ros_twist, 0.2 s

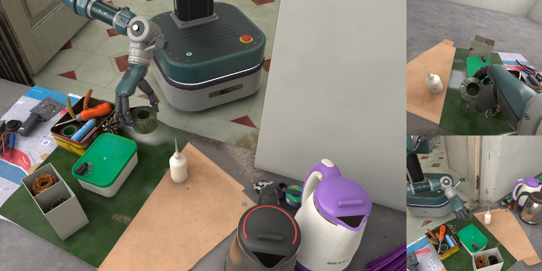R 377 -346 135, 41 15 -90, 34 -94 0, 64, tips 14 8 125, 21 87 126, 4 87 125, -13 81 122, -27 83 109. Camera 1061 -455 785, -62 26 -74, 40 92 -1

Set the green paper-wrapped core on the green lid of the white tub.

twist: {linear: {x: 0.054, y: -0.208, z: 0.029}, angular: {x: 0.00, y: 0.00, z: 0.00}}
gripper: {position: 0.050}
thumb: {thumb_x: 0.003, thumb_y: 0.003, thumb_z: -0.005}
index: {index_x: 0.000, index_y: 0.000, index_z: 0.000}
middle: {middle_x: 0.000, middle_y: 0.000, middle_z: 0.000}
ring: {ring_x: 0.000, ring_y: 0.000, ring_z: 0.000}
little: {little_x: 0.000, little_y: 0.000, little_z: 0.000}
